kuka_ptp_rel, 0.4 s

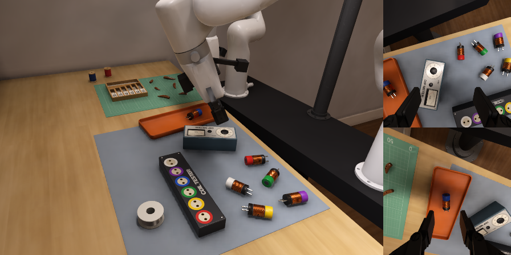R joints 99 -33 -61 138 -33 63 -136, 383 -130 125, 1 1 -100, -24 97 0, 47. L joints 29 23 3 88 2 92 -172, 463 69 144, -37 16 -91, 40 92 0, 89. Camera 847 564 475, -45 -72 -53, -85 52 2

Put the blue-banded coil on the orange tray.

R: PTP_REL {A1 -0.35, A2 -0.52, A3 1.05, A4 -0.83, A5 0.28, A6 1.47, A7 0.01}
